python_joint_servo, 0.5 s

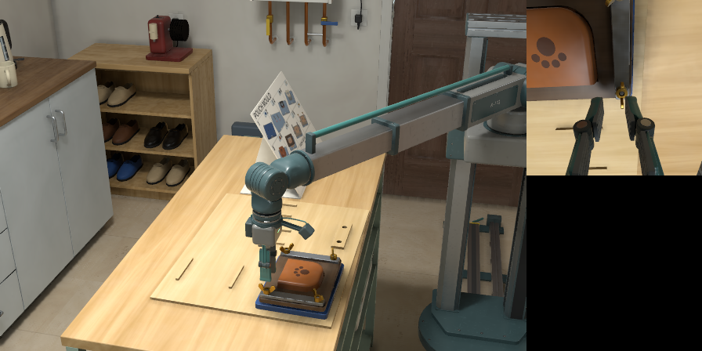R joints 35 90 255 255 0 -90 57, 840 -562 97, 0 0 -100, 100 -4 0, 26. Torso joints 676. Base. Camera 2163 -218 996, -87 -23 -43, -25 97 -2
arm.servo_j([0.618, 1.579, 0.255, 0.255, -0.001, -1.578, 0.991])
arm.gripper.move(0.026)
torso.move(0.676)
base.move(0.000, 0.000, 0.000)

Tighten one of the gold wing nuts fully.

arm.servo_j([0.697, 1.596, 0.205, 0.204, 0.001, -1.596, 0.321])
